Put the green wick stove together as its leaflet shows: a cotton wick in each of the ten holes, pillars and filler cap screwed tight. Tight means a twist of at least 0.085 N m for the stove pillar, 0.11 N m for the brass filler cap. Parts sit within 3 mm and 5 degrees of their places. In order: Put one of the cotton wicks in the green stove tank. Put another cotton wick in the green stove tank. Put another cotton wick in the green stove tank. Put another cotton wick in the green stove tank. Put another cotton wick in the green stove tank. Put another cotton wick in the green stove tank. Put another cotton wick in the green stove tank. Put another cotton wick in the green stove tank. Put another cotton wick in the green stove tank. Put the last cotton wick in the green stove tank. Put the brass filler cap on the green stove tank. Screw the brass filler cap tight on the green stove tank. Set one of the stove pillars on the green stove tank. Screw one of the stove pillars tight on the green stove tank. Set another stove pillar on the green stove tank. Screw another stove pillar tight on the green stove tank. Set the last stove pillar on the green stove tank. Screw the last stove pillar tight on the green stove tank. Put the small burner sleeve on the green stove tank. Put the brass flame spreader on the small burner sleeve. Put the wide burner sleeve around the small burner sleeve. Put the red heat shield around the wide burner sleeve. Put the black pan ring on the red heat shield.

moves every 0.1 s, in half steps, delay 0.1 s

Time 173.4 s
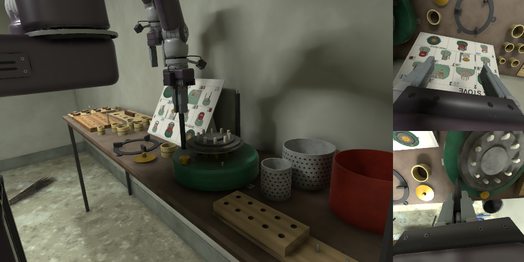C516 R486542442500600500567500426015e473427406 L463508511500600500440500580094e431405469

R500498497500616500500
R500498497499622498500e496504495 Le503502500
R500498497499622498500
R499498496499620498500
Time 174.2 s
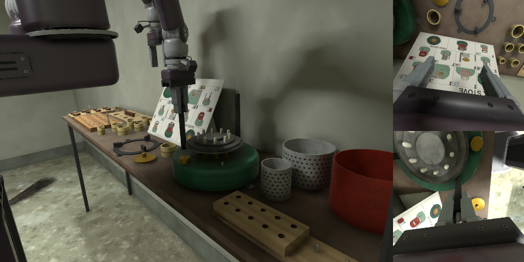C516 R486542442500600501412500453015e472427405 L463508511500600500440500580094e431405469

R499498496497620500500
R499498496497620500500
R499498496498622501500
R499498496498622501500
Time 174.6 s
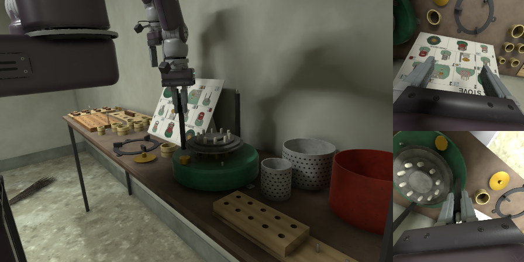C516 R486542442500600501404500527015e472427405 L463508511500600500440500580094e431405469

R499498496498622501500
R499498496498620501500
R499498496498622501500
R499498496498622501500
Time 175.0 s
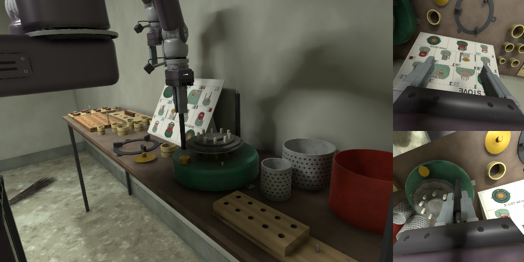C516 R486542442500600500459500591015e473427405 L463508511500600500440500580094e431405469

R499498496498622501500
R499498496500620500500
R499498496500622500500
R497498497500620500500
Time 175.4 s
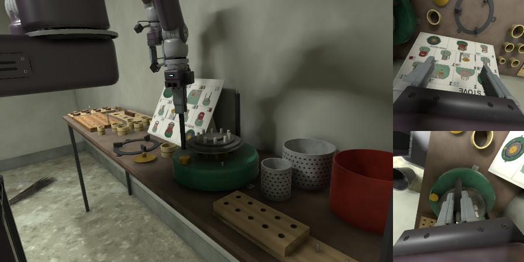C516 R486542442500600500554500584015e473427406 L463508511500600500440500580094e431405469

R497498497500620500500
R499498496500614500500
R499498496500572500500
R500498497500530500500
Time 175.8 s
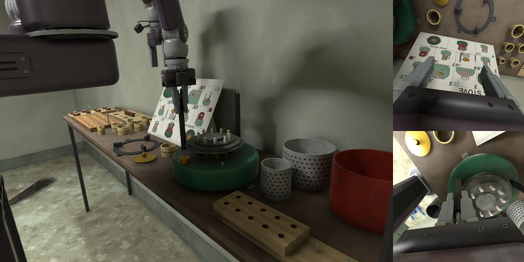C516 R486542442500600500596500529015e473427406 L463508511500600500440500580094e431405469

hold
hold
R499498496500500500510
R497498497500500500508
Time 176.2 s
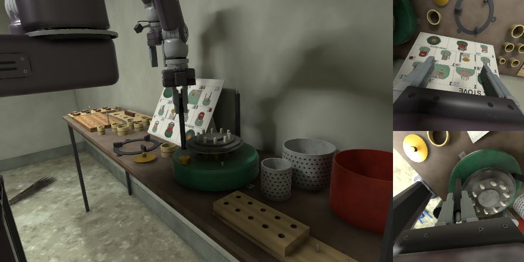C516 R486542442500600500597500523020e473427406 L463508511500600500440500580094e431405469

hold
hold
R500498497500490500500
R500498497500450500500
